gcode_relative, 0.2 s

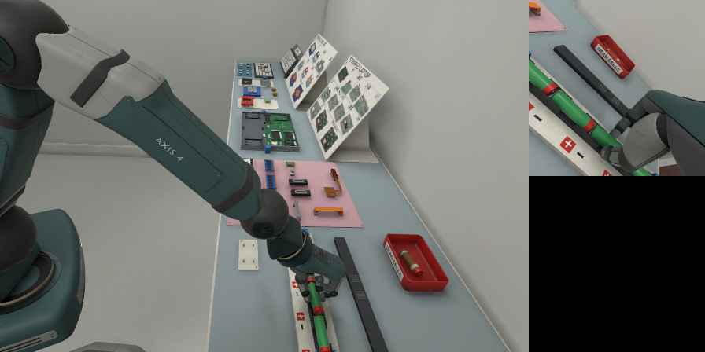R 548 -240 35, -2 -4 -100, 91 -41 0, 5, tips 14 32 124, 16 60 125, 6 45 64. Base. Camera 256 -519 555, 41 73 -55, 89 -45 7

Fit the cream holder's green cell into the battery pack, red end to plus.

G91 G1 X-0.8 Y-1.1 Z-2.7 A0.0 B0.0 C0.0 S0.0
M100 (thumb) 1.4 0.1 -0.1
M100 (middle) 0.1 1.0 -0.9
